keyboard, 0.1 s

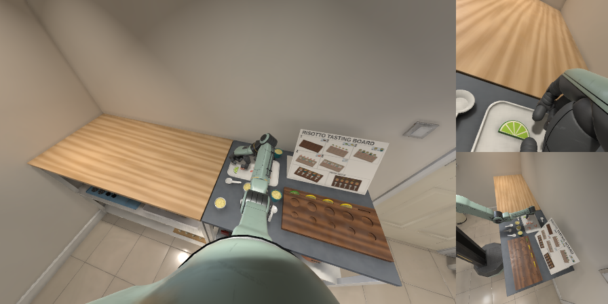R 67 753 585, -11 98 -13, -85 -2 52, 16, tips 22 32 129, 23 80 130, 8 52 89, -13 48 80. Base. Camera 787, 0 73 68, 100 0 0

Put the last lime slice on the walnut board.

> a6 f3 s4 q3
